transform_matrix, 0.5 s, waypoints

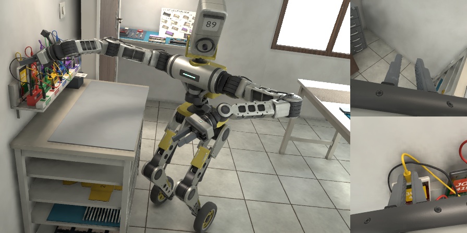R 694 -454 331, 57 -72 -40, -79 -62 -1, 11. L 534 264 217, 85 -32 -41, -35 -94 0, 26. Base. Camera 1344 778 792, -74 -50 -45, -60 79 13
right matrix: 0.236 -0.786 0.572 0.694 -0.319 -0.618 -0.718 -0.454 0.918 -0.013 -0.396 0.331; gripper: 0.011
left matrix: 0.389 -0.351 0.852 0.534 -0.141 -0.936 -0.321 0.264 0.910 0.005 -0.414 0.217; gripper: 0.026
base: 0.000 0.000 0.000

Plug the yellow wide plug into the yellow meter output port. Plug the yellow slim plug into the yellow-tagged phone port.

right matrix: 0.258 -0.791 0.554 0.694 -0.334 -0.611 -0.717 -0.453 0.906 0.000 -0.423 0.334; gripper: 0.000
left matrix: 0.391 -0.351 0.851 0.535 -0.143 -0.937 -0.320 0.263 0.909 0.004 -0.417 0.216
